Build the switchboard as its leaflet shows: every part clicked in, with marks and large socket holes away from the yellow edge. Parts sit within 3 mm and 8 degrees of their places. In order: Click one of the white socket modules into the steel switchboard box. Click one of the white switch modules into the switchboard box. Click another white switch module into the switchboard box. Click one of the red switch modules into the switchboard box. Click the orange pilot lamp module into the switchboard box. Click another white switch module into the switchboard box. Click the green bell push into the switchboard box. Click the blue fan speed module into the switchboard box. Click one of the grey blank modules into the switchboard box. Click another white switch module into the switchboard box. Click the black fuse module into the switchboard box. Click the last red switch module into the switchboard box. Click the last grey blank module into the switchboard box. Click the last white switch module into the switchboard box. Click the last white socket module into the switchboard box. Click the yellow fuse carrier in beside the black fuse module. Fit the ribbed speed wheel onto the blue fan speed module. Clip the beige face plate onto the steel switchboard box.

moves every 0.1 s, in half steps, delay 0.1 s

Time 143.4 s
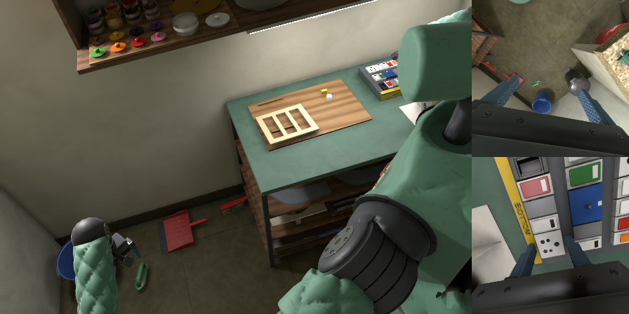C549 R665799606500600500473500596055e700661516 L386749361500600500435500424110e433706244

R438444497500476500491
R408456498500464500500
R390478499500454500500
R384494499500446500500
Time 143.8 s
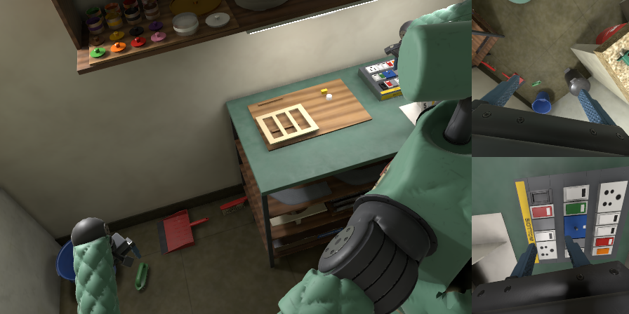C549 R650791606500600500453500588046e699663516 L386749361500600500435500424110e433706244

R380496500500442500500
R382496500500442500500
R384496497500440500500e457578520
R378496496500436502500e449576522
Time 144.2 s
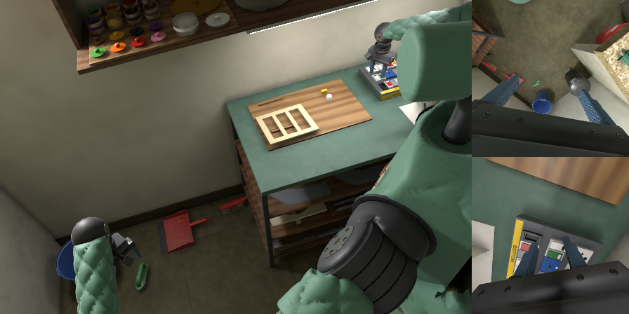C549 R624791606500600499420500560046e693678520 L386749361500600500435500424110e433706244

R380494500502438502500
R378496498502440500500
R382496498500444500500
R384498499500446500500
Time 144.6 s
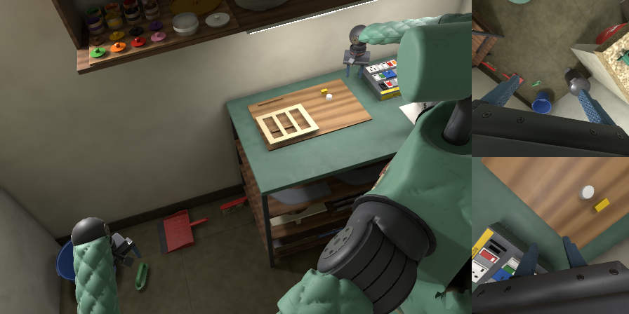C549 R597791606500600500401500516046e680692524 L386749361500600500435500424110e433706244

R390500499502452500500
R402506497502460500500
R424510498500470500500
R460514498500484500500
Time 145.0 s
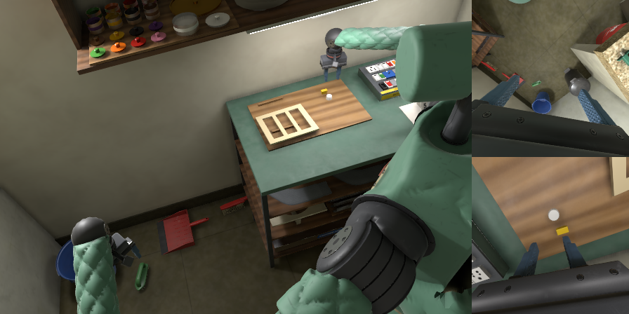C549 R572793607500600499402500480046e666703528 L386749361500600500435500424110e433706244

R488516497502494500500
R500510498
hold
hold
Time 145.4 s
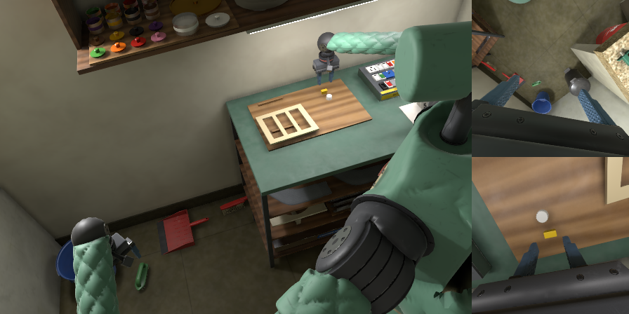C549 R570796607500600500403500477046e664705528 L386749361500600500435500424110e433706243

hold
R500528500
R502556500500500502500
R502558498e470530499
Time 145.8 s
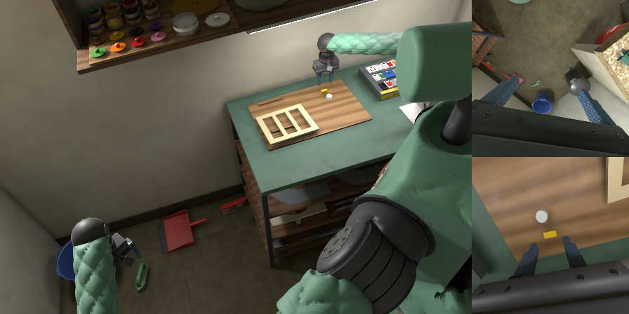C549 R570800607500600500403500477046e662709527 L386749361500600500435500424110e433706244

R502538500
R500520498
R502510496
R502500496
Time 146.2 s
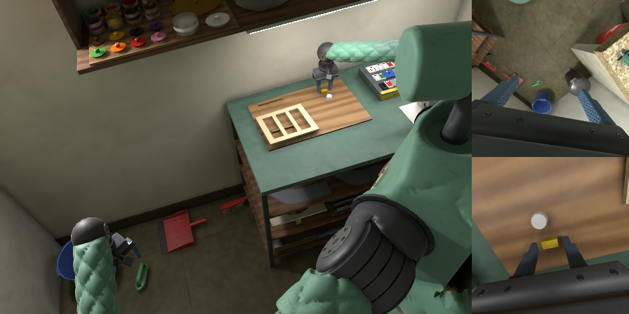C549 R570809607499600500403499477046e660711527 L386749361500600500435500424110e433706243

R500498496500502500460
R500496498500502500460
R500496500500500500460
R502496500502500500471
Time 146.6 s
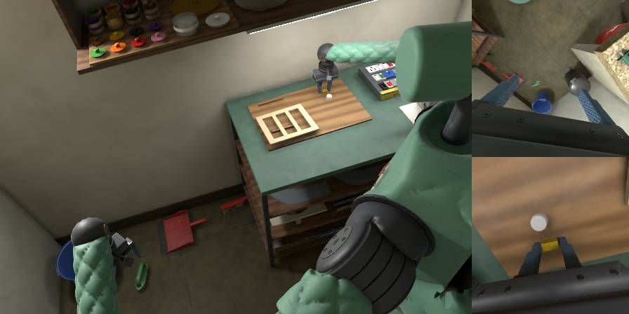C549 R570809607499600500402499478029e660711527 L386749361500600500435500424110e433706244

R502492498
R502478498500500500500
R504458498
R514428495500510500500
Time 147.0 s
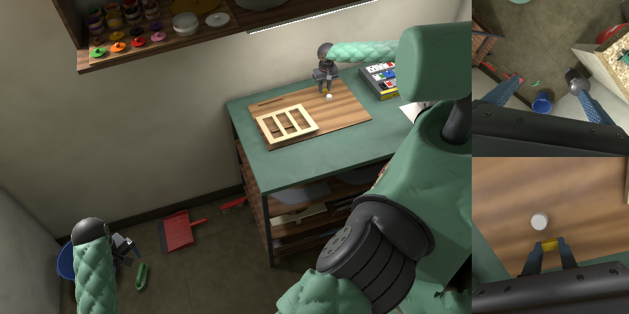C549 R571805607499600500402500478029e662709527 L386749361500600500435500424110e433706243

R532408492500526500500
R570418489500548500500
R605446483498566500500
R623474480498578502500
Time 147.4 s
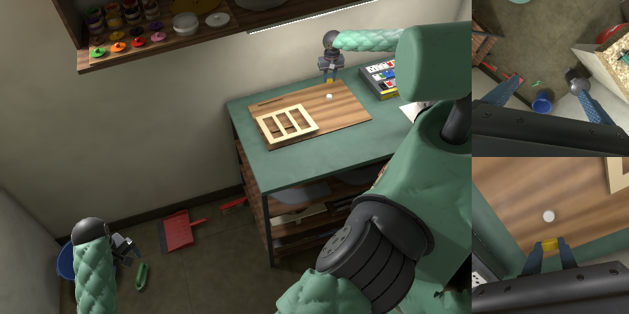C549 R581790605500600501400500505029e677696525 L386749361500600500435500424110e433705243

R625490482498584502500
R627498482498588500500
R621498482498584500500
R625498482500584500500
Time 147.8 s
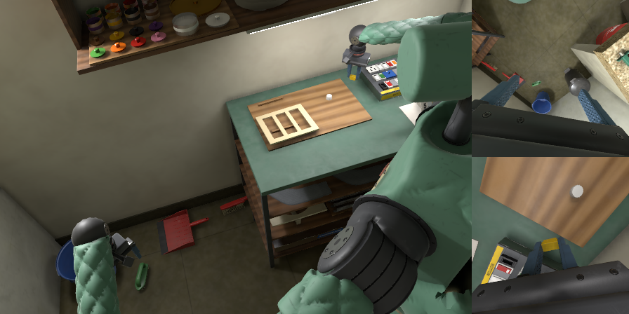C549 R612789602499600500428499570029e692678520 L386749361500600500435500424110e433706244

R621498480500576500500
R605502481500562500500
R583508486500546500500
R550516490498526500500
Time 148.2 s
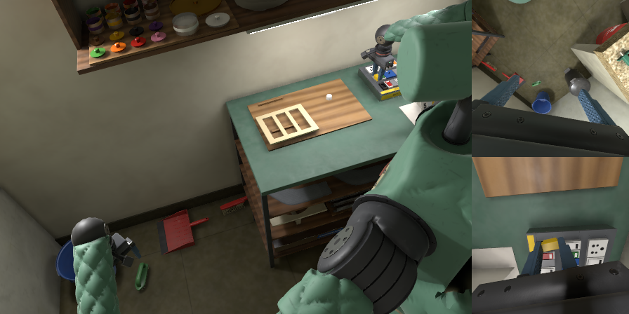C549 R635790598499600501469499595029e699662516 L386749361500600500435500424110e433706244

R520518495498510500500
R504510498
hold
hold
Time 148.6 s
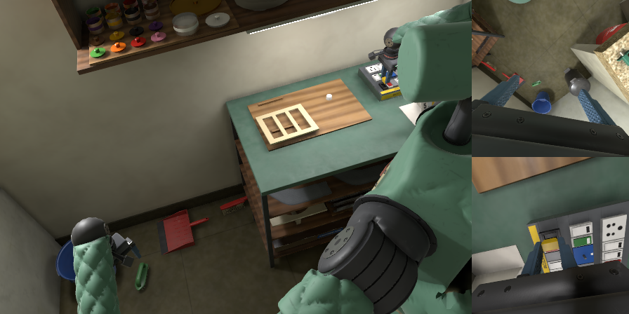C549 R638794598499600500474500597029e699663516 L386749361500600500435500424110e433706244

hold
hold
hold
R500506498502500498500
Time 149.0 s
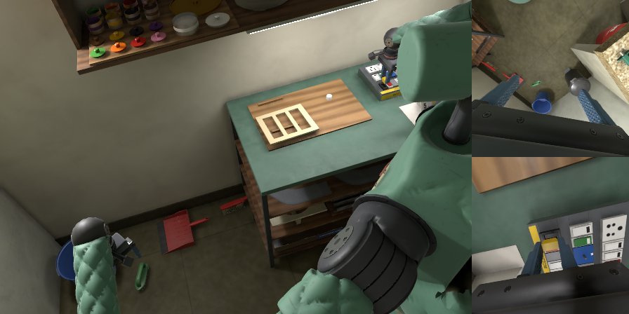C549 R638793598499600500474500596029e699662516 L386749361500600500435500424110e433706244

R498514498
R498516498
R500516498
R502518496
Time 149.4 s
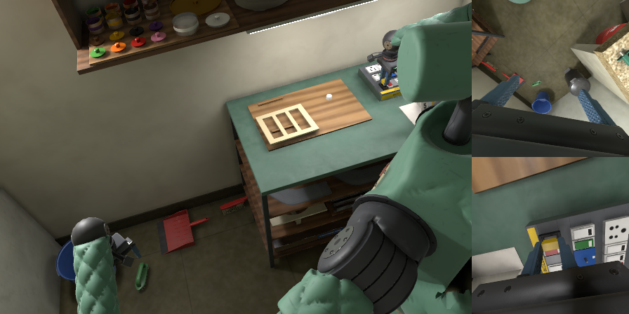C549 R637797598500600500474500597029e698666517 L386749361500600500435500424110e433706244

R502522496
R502522498
R502522498
R502508498
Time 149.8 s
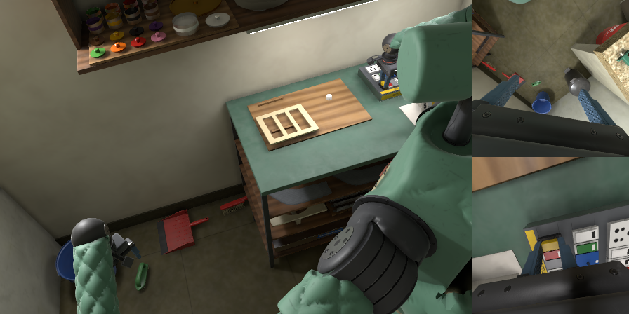C549 R637801598500600501474500596029e698669517 L386750361500600500435500424110e433706244

R502498498
R502496498
hold
hold
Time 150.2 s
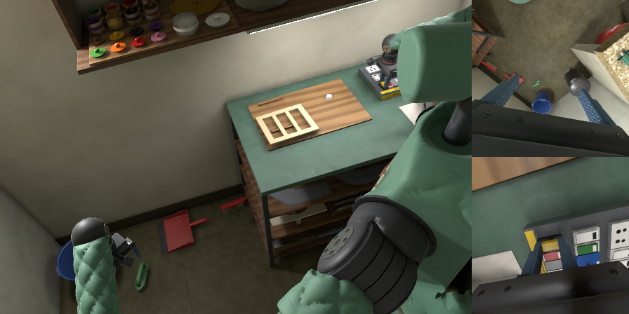C549 R637800598500600500474500596029e698668517 L386749361500600500435500424110e433706244

hold
R502496498502500500510
hold
hold
